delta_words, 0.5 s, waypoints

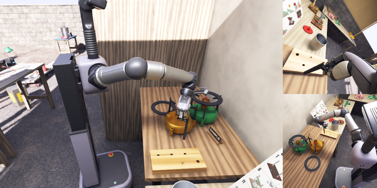R 202 474 612, 0 100 0, -49 0 -87, 1, tips 12 29 104, 21 42 106, 5 44 104, -8 35 47. Base. Camera 697, 0 48 88, 100 1 0

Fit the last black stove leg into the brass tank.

R right 3 up 23 away 76 cw 44 close 1t510546464i490474484m498480486r500500500 B500500500
